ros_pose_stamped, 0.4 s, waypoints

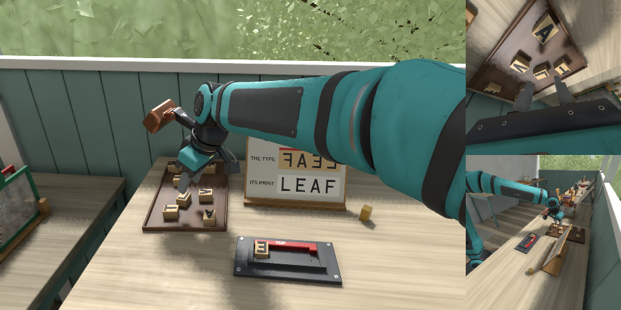R 500 519 78, 8 40 -91, -98 18 0, 42. Camera -29 231 475, 83 28 -48, 32 -95 0
pose: {position: {x: 0.4997, y: 0.5193, z: 0.0776}, orientation: {x: -0.626, y: 0.751, z: 0.132, w: 0.162}}
gripper: {position: 0.0418}

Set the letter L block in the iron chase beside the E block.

pose: {position: {x: 0.5104, y: 0.5377, z: 0.0556}, orientation: {x: -0.709, y: 0.673, z: 0.151, w: 0.144}}
